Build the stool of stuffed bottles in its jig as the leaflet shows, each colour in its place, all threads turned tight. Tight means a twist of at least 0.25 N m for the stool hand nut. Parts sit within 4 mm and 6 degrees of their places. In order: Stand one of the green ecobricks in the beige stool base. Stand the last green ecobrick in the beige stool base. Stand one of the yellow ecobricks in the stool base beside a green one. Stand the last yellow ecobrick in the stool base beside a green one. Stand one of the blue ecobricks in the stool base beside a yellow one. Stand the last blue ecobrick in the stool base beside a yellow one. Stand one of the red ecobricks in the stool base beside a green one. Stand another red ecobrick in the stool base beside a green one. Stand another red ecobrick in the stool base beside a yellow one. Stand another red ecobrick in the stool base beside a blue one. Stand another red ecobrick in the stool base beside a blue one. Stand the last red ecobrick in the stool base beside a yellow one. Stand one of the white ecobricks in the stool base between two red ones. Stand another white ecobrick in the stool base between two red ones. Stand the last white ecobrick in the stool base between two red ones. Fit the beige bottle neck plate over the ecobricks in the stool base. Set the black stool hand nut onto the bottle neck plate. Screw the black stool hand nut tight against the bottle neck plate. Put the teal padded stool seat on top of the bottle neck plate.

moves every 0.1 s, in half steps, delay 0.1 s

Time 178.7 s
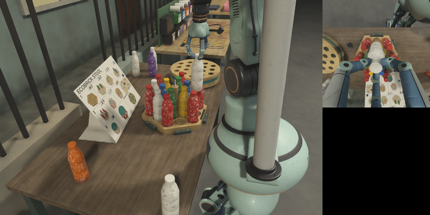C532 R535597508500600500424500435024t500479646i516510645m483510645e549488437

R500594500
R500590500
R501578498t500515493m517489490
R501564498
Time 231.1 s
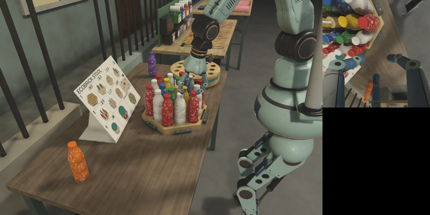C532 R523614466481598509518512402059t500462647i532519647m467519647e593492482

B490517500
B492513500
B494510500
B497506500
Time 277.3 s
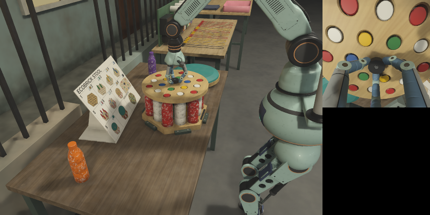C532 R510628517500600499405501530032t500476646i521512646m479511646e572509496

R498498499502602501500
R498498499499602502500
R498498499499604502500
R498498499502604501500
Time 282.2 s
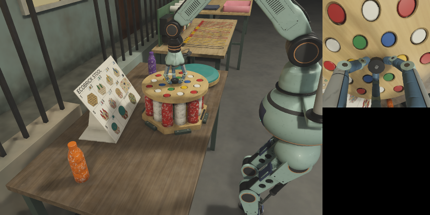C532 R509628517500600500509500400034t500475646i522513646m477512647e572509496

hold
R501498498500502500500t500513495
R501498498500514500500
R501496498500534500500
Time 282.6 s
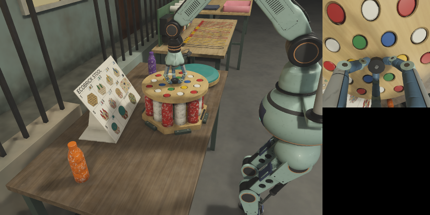C532 R509628517500600500507500400032t500476646i522512646m479511647e572509496

R501496498500566500500
R501498498500594500500
R501498498500606500500
R501498498500610500500i483493493m516491492
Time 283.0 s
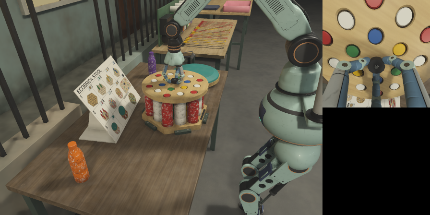C532 R509628517500600500454500411032t500476646i522511646m479512646e572509496

R501498498499610502500
R502498496501610503500
R500496496500610500500
R499498497500608500500
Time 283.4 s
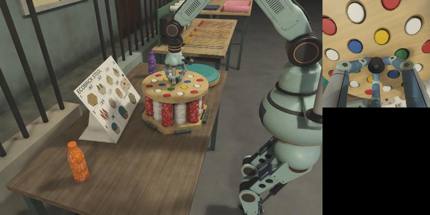C532 R510628517500600500404500473032t500476646i521512646m478511647e572509496

R499498497500610500500
R499496497499610502500
R499498497501610503500
R499498497502608501500
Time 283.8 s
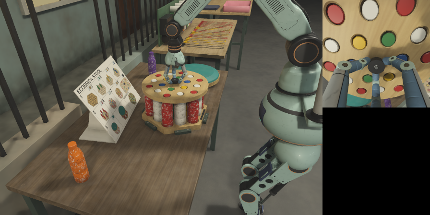C532 R510628517500600500415500552032t500476646i521513646m478512647e572509496

R497498496500610500500
R496498498499610502500i484491492m518490491
R498498499501608503500
R498498499502610501500
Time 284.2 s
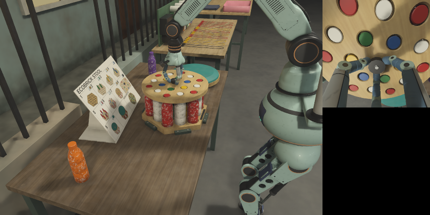C532 R510628516500600500479500598032t500477646i522511646m480513647e572509496

R496498500500612500500i482494492m515488492
R500500500500486500500
Ri478499492m512484493
hold
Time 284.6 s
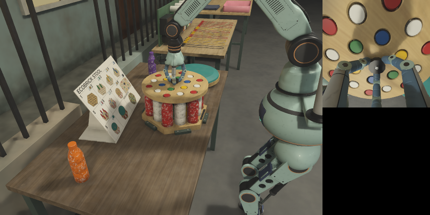C532 R510628516500600500505500600032t500477646i522511646m479512646e572509496

Ri481495492m516490492
hold
R502500501500502500500t500514494i479493491m519489491
R502500501500512500500t500521489i471488483m527484483
R502500501500522500500t500522489i470487483m529483483
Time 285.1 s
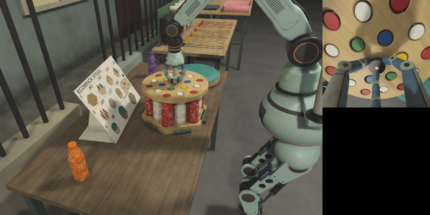C532 R510628516500600500504500600032t500477646i522512646m479511646e572509496

R502500501500528500500i469488482m528483482
R502500501500528500500
R500500500500528500500i468491482m525481483
R499500502500528500500
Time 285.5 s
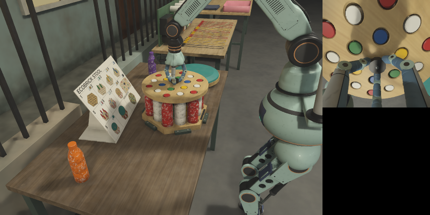C532 R510628516501600500523500597031t500477646i524509646m482514646e572509496

R501500503500524500500i466493482m524478483
R502500501500516500500i466495482m523476482
R502500501499512502500
R502500501501510503500i465498482m522474482
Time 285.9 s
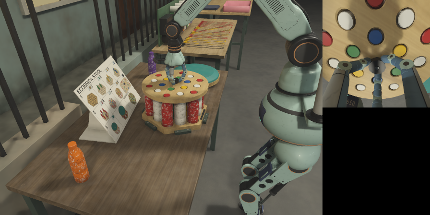C532 R510628516501600500537500593030t500478646i524507645m482515646e572509496

R502500501502510501500
R502500501500512500500t501521489i464499482m522473482
R500500500500498500500
Rt501521489i464501482m521472482
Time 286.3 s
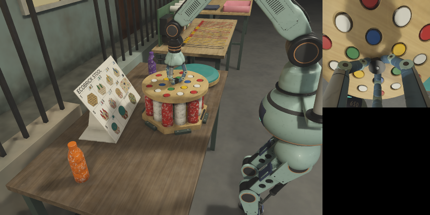C532 R510628516500600500542500591030t500478646i523507645m482515646e572509496

hold
Rt501521490i464501482m522471482
hold
Rt501515494i473497488m520481488
Rt500504499i492499498m505493498
Rt500499500i501501500m499501500
Rt500497500i502502500m497501500
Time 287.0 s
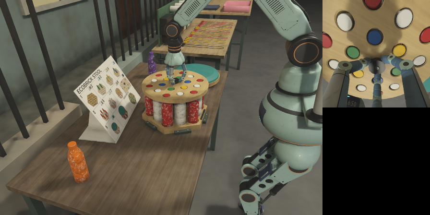C532 R510628516500600500539499592032t500477646i523507646m480516646e572509496

Rt500495500i504504500m495502500
Rt500488500i508509500m489504500
Rt500489500i509510500m487503500
Ri504507500m487503500
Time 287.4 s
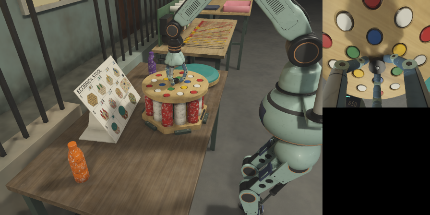C532 R510628516500600500540500592047t500469646i529513646m474518646e572509496

R500500500i501503501m491501500
Rm494501500
Rm499500500
Ri499500500m504499500
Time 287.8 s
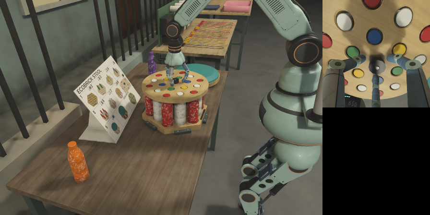C532 R510628516500600500540500592060t500464646i532518647m463519646e572509496

R500500500t500500501
hold
Rm503499500
hold
R500500500
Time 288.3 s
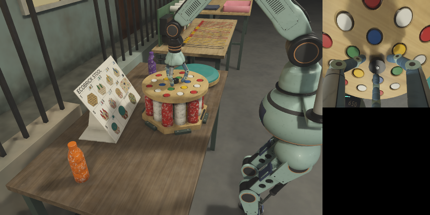C532 R510628516500600500540500592056t500464647i531518647m468518646e572509496

R500494500t500492499i506503500m494503500
R500472500t500479499i516509500m483510500
R504452505498502499500t500470499i526515500m474515500
R517448523490508497500t500472500i527516500m473516500
R534456546481514492500
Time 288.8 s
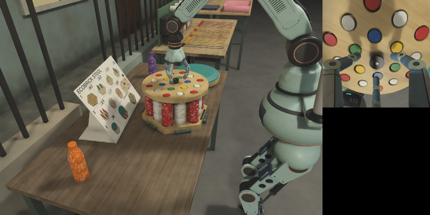C532 R510622517500600500540500592088t500446647i544525647m455526647e575507495

R552474571473522487500t500491500
R564490587465530485500t500496500
R573498592459532492500
R576500591457534500500
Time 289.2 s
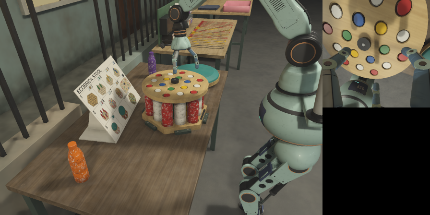C532 R521616530506598480555514582129t500427647i563536647m437536647e579507506

R576500587459534505500
R572504585460534510500
R571512584463536518500
R572520582467536523500
